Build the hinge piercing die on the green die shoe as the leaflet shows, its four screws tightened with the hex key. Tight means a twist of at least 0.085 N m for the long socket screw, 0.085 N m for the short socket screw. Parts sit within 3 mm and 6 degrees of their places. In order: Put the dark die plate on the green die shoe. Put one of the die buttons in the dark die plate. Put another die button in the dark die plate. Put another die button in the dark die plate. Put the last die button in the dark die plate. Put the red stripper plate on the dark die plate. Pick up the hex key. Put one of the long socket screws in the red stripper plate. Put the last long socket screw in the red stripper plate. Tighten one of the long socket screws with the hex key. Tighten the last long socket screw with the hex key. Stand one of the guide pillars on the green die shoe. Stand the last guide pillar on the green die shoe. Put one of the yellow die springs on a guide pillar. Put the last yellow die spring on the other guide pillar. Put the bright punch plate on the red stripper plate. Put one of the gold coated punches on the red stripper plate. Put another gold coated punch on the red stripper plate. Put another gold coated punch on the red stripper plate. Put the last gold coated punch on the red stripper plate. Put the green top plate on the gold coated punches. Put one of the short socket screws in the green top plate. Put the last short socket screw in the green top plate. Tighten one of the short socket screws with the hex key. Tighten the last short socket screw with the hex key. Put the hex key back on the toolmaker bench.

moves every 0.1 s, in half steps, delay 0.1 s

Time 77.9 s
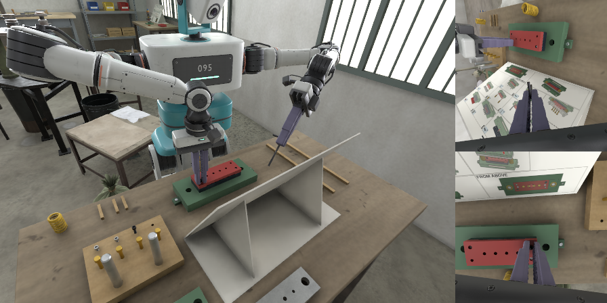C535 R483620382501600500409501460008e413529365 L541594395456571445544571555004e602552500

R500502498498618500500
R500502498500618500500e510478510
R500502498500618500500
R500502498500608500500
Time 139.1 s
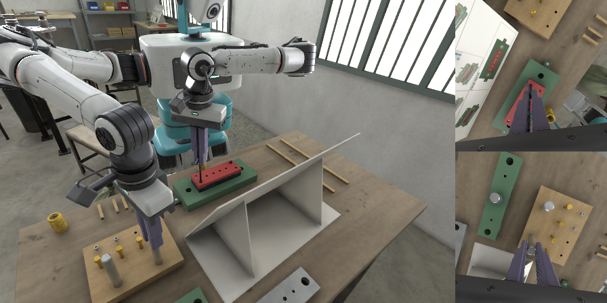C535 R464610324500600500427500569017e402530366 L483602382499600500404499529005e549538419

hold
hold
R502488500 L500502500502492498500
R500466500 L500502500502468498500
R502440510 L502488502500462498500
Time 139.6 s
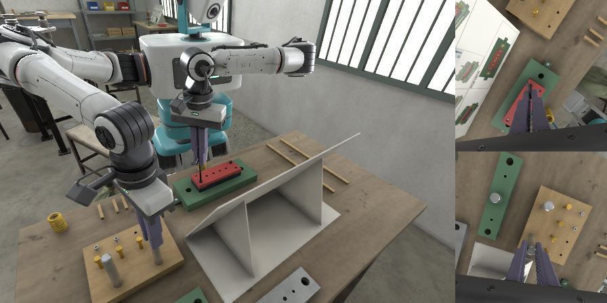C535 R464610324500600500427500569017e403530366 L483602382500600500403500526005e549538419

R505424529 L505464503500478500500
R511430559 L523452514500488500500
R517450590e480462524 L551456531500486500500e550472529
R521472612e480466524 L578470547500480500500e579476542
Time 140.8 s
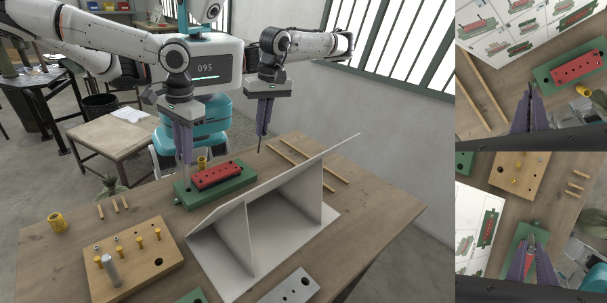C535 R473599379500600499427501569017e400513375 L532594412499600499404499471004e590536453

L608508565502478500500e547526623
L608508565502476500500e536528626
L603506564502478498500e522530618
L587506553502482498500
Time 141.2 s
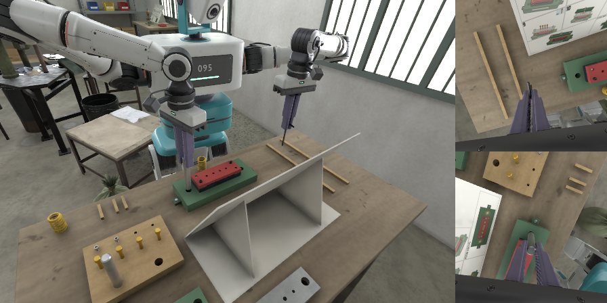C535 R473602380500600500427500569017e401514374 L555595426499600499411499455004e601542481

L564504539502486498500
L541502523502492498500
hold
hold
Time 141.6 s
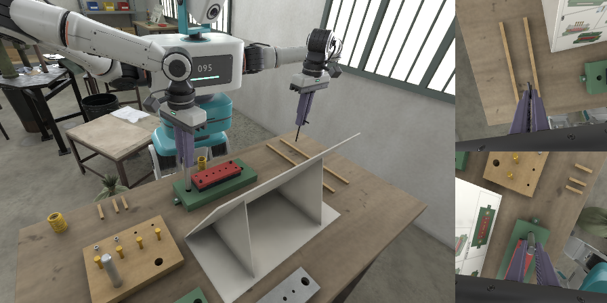C535 R473602380500600500427500569017e401514374 L566596433500600500415500447004e602547497

L500500500
hold
hold
hold
hold
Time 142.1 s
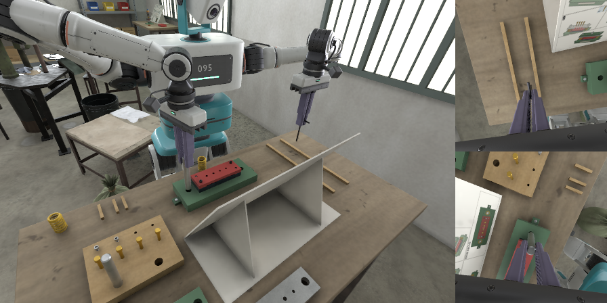C535 R473602380500600500427500569017e401514374 L567596434500600500415500447004e602547497

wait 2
R500504500
R502510498
R502514498
R500516500
R500524500
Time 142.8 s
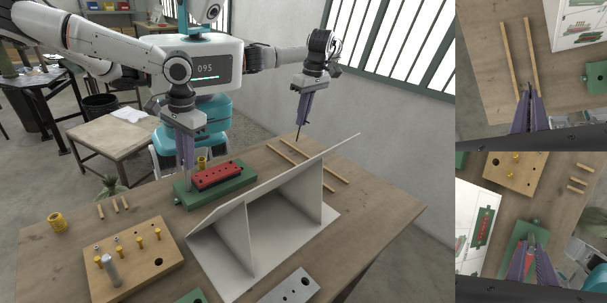C535 R474604380500600500427500569017e402515374 L567596434500600500415500447004e602547497

R500528500
R500518500
hold
hold
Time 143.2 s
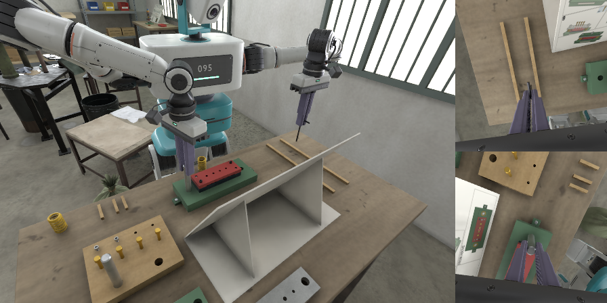C535 R474609380500600500427500569017e403516372 L567596434500600500415500447004e602547497

R500502500500500500519
hold
hold
hold
hold
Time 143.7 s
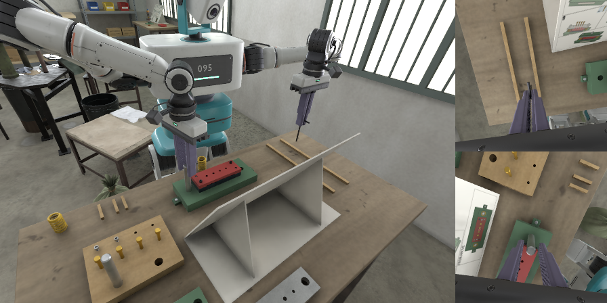C535 R474609380500600500427500569036e403516372 L567596434500600500415500447004e602547497

hold
R500486500
R500462500
R497436494
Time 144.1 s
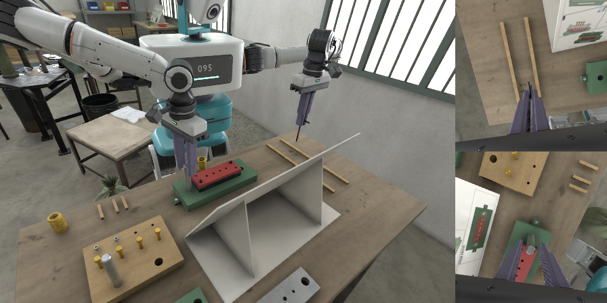C535 R474608380500600500427500569036e403516372 L567596434500600500415500447004e602547497

R493416485
R485418462
R471436434
R460462408e466512502
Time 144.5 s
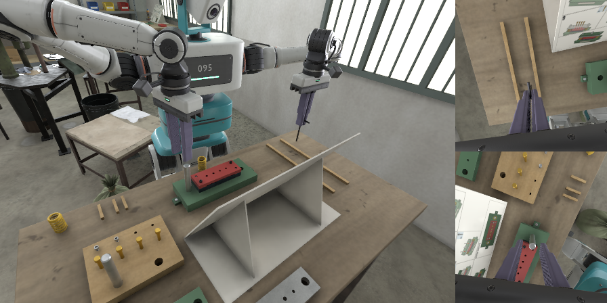C535 R471590374501600500427501569036e397513376 L567596434500600500415500447004e602547497

R455492388e471522495
R452514383e478530490
R449528381
R452534383
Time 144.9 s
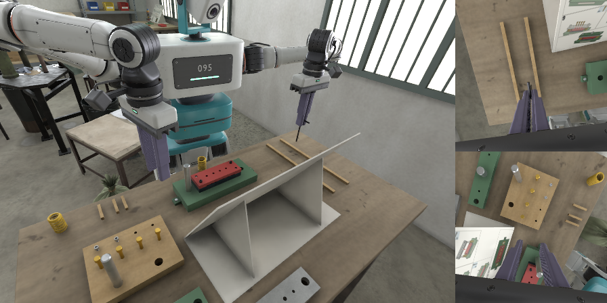C535 R463588353501600500427500569036e391518375 L567596434500600500415500447004e602547497

R452538383
R452540385
R455538388
R462532405
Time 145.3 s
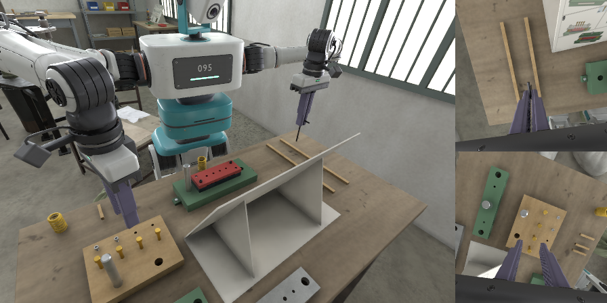C535 R452596328500600501427500569036e391526371 L567596434500600500415500447004e602547497

R473524430
R484516458
R495506483
hold
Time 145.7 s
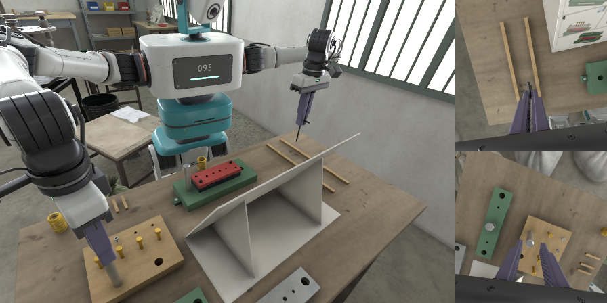C535 R445601312500600501427500569036e395530367 L567596434500600500415500447004e602547497

R502500500
hold
hold
R502520500
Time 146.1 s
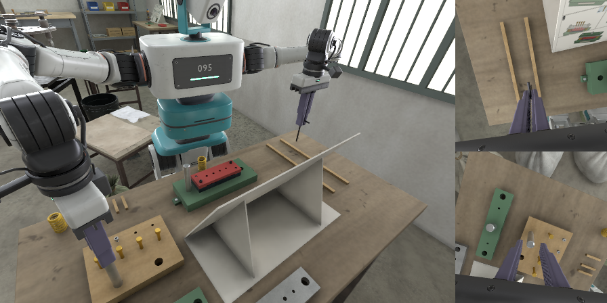C535 R446601312500600500427500569036e395530367 L567596434500600500415500447004e602547497

R502538500e499522492
R502542500e497524493
R500536500
R500522500
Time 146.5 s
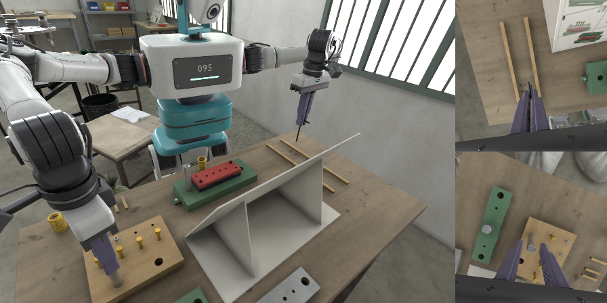C535 R446608312500600500427500569036e395534366 L567596434500600500415500447004e602547497

hold
R500500500
hold
R500498500500500500464
hold
R500500500
hold
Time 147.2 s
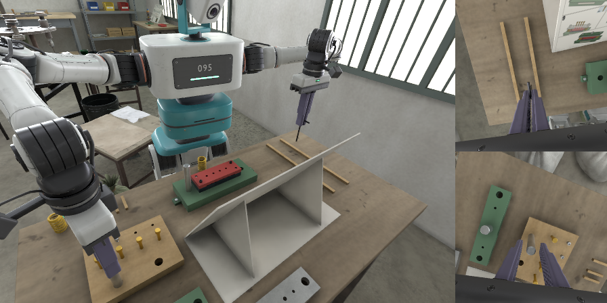C535 R446610312500600500427500569036e394535366 L567596434500600500415500447004e602547497

hold
hold
R500496500
R500476500
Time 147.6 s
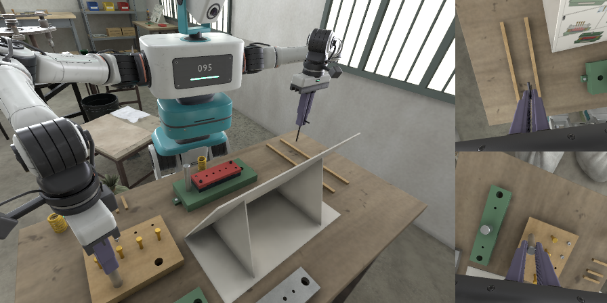C535 R446610312500600500427500569017e394535366 L567596434500600500415500447004e602547497

R503452504
R519444523500498500500
R535448548
R554454573500496500500
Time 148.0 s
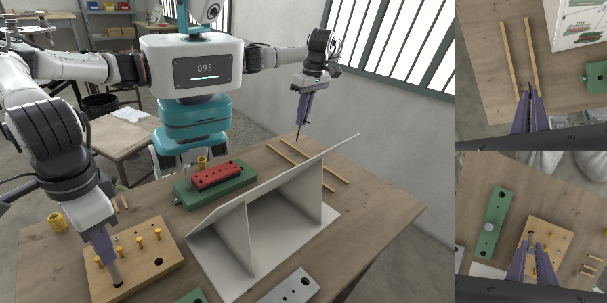C535 R447603314500600500427500568017e394532367 L567596434500600500415500447004e602547497

R566460591500496500500
R571464599500496500500
R572464601502496500500e524464510
R574464600502494500500e532462508
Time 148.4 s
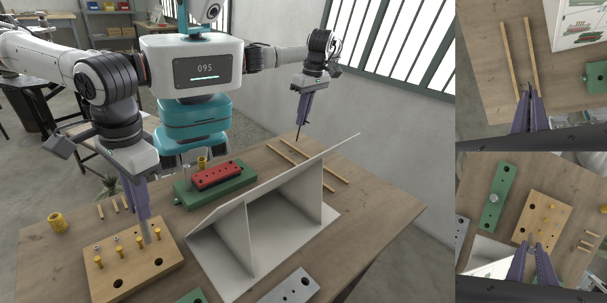C535 R459595330500600499425501566017e395526369 L567596434500600500415500447004e602547497

R573464598e538464507
R573464598502496500500e545464510
R574466600502494500500e551464513
R574468600e556464514
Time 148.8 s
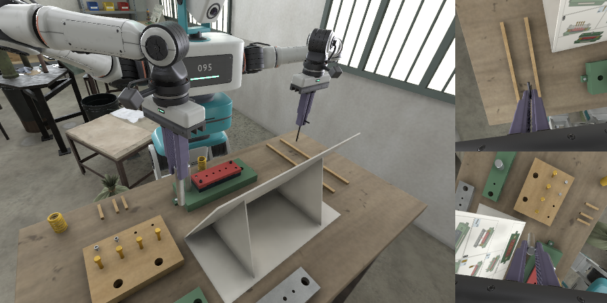C535 R474587351500600499423500564017e403517371 L567596434500600500415501447004e602547497

R574470600500496498500e562464517
R574474600502494498500e567466520
R574482600502494500500
R574494600
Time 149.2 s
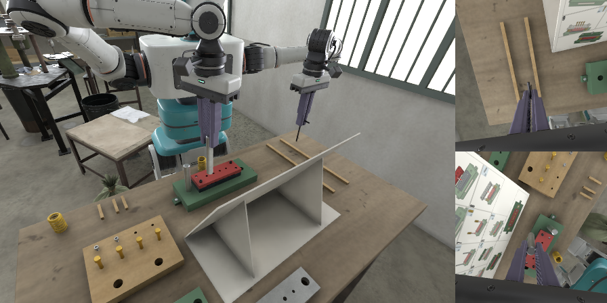C535 R492580376500600499420500560017e417509375 L567596434501600500415501447004e602547497

R574508600500496500500
R568530593500494498500
R560552580
R544572559502496500500
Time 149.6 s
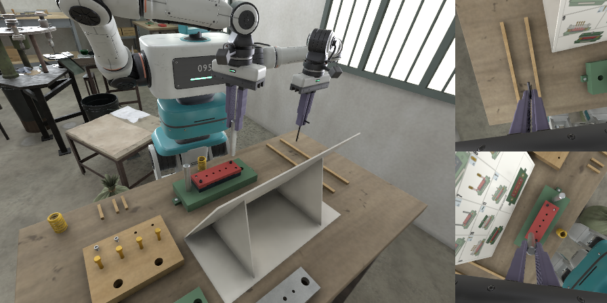C535 R508582398500600499418500557017e436505382 L567596434501600500415501447004e602547497

R527584538502496500500
R513576518
R505556505500498498500
R500528500
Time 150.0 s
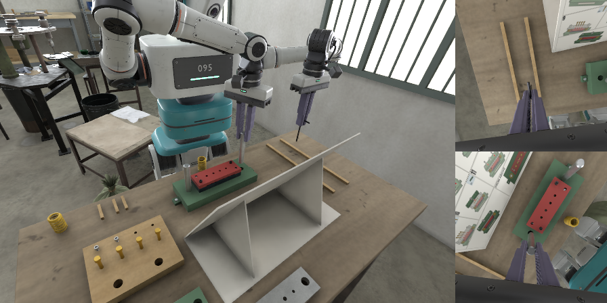C535 R515597408500600500417500556017e447510383 L567596434500600500415500447004e602547497

hold
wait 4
R500498498
hold
hold
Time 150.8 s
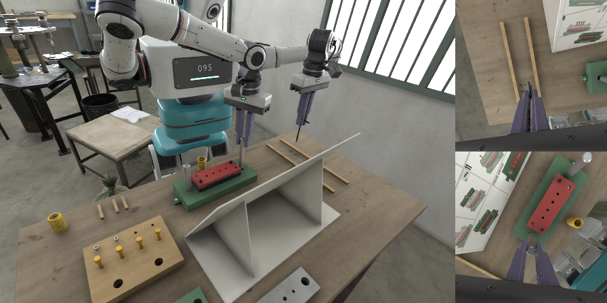C535 R515602408500600499417501555017e448511382 L567596434500600500415500447004e602547497

hold
R502504500
R502508502
R502512502
R500516500
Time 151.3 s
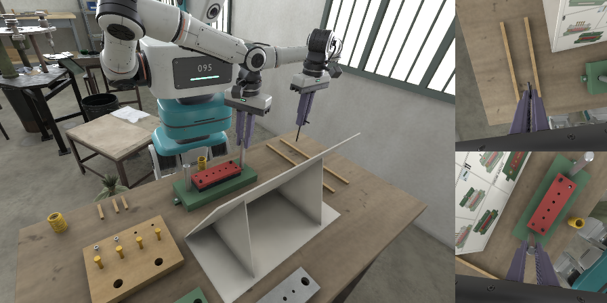C535 R515604408500600499417501555017e449511382 L567596434500600500415500447004e602547497

R500524500
R500530500
R500518500
hold
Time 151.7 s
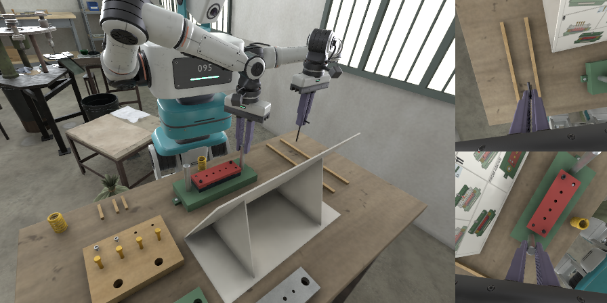C535 R515609408500600500417501555017e450513382 L567596434500600500415500447004e602547497

hold
R500502500500500500531
hold
hold
hold
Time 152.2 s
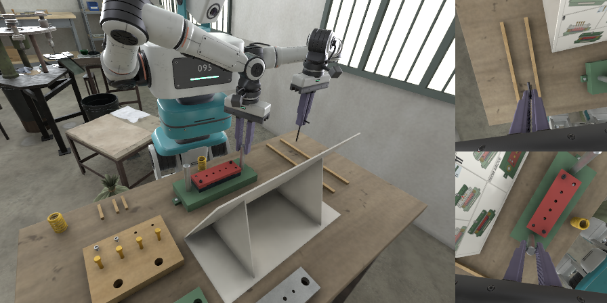C535 R515609408500600500417500555032e451514381 L567596434500600500415500447004e602547497

hold
hold
R500486500
R500460500
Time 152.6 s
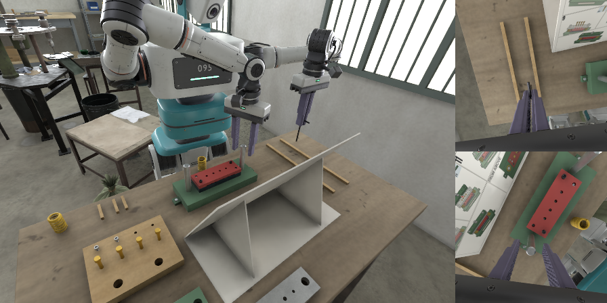C535 R515609408500600500417500555048e451514381 L567596434500600500415500447004e602547497

R493434495498498500500
R482418489498494500500
R457422477496490501500
R424440461494488501500
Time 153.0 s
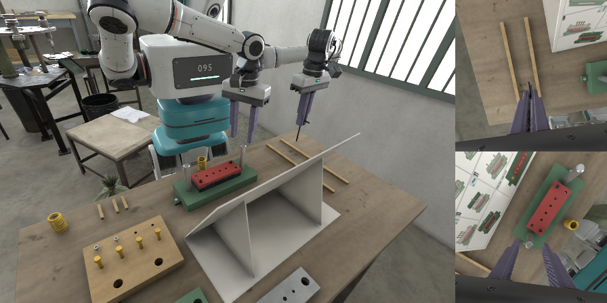C535 R514597407501600499415501553048e445509382 L567596434500600500415500447004e602547497

R397466450494488501500
R383490442494488503500
R379508439493486503500
R379518439493486503500
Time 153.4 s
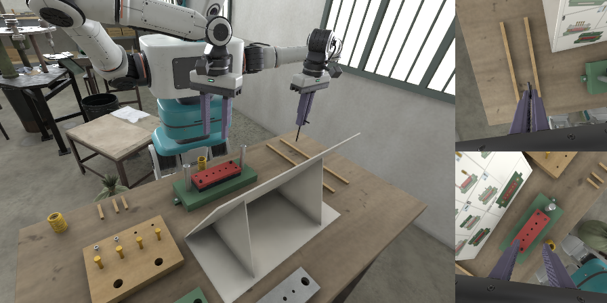C535 R490588395501600494410503544048e422506378 L567596434500600500415500447004e602547497

R379526441493486503500e375534495
R379532441493486505500e374546503
R379534441493486505500e374560511
R381534441493488505500e373572519
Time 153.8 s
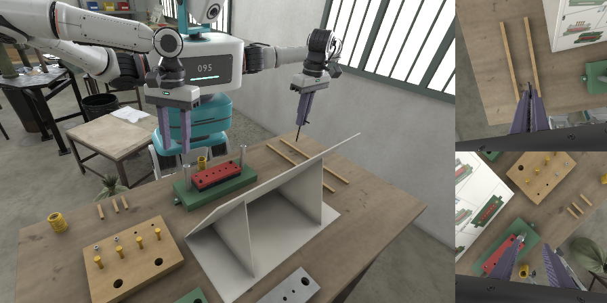C535 R464594382500599488406504534048e394514376 L567596434500600500415500447004e602547497

R381536441493488505500e376584531
R379536441493486505500e382598546
R379536439493486505500e391608561
R381536439493486505500
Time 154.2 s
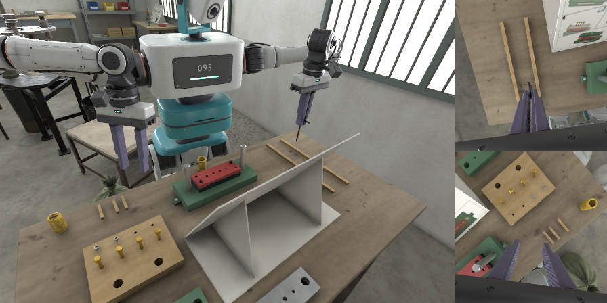C535 R441600370500599484403504525048e366533384 L567596434500600500415500447004e602547497

R381534439491486506500
R379534441491488506500
R380536443493488505500
R383536442493488507500
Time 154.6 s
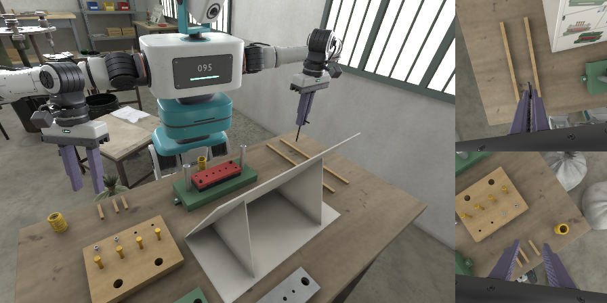C535 R413609356501598478401504514048e349559401 L567596434500600500415500447004e602547497

R403538451493490507500
R435538467495492505500
R462530483497496505500
R484514493
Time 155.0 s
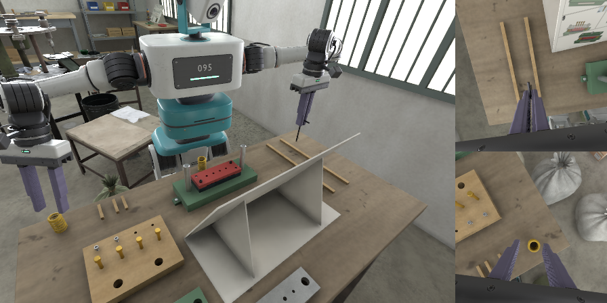C535 R395616347500597475400501506048e345572415 L567596434500600500415500447004e602547497

R498504498498500502500
hold
hold
R500518500
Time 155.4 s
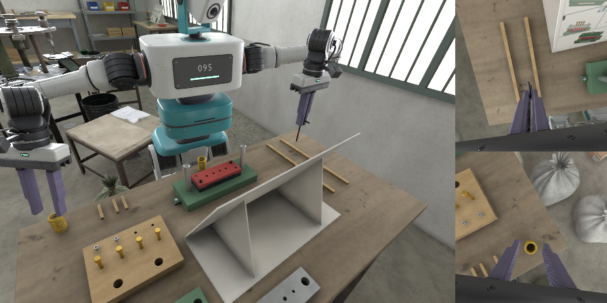C535 R394617347498597474400500506048e344572416 L567596434500600500415500447004e602547497

R500536500e498510511
R500540500e500514510
R500532500e496500511
R500518500
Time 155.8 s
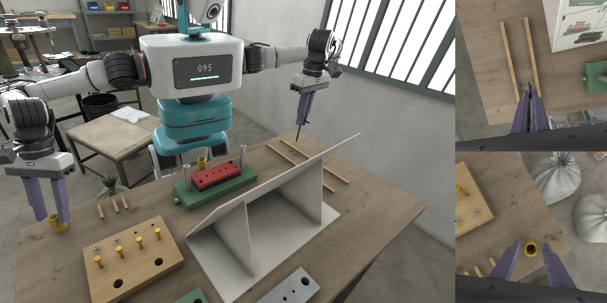C535 R394624347498597474400500506048e344574417 L567596434500600500415500447004e602547497

R500506500
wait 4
R500500502
hold
hold
hold
R500500500500500500460
R500500500500500500460
R500500500500500500460
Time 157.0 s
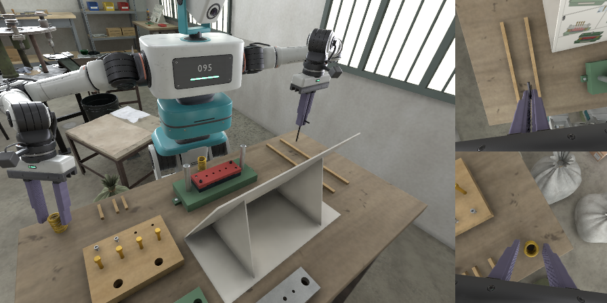C535 R394626347498597474400500506048e344573418 L567596434500600500415500447004e602547497

hold
R500500500500500500466
hold
R502488500
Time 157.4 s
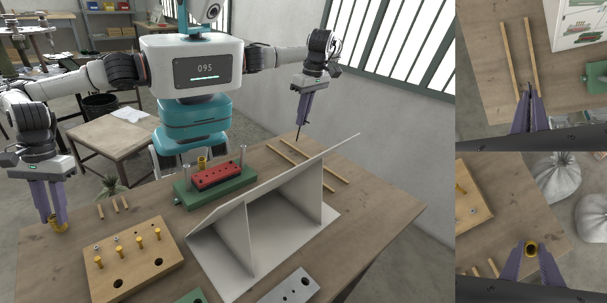C535 R394626347498597474400500506029e344573418 L567596434500600500415500447004e602547497

R505466503500502500500
R527444511500506500500
R559436524500508500500 L500500500
R583440531500510500500
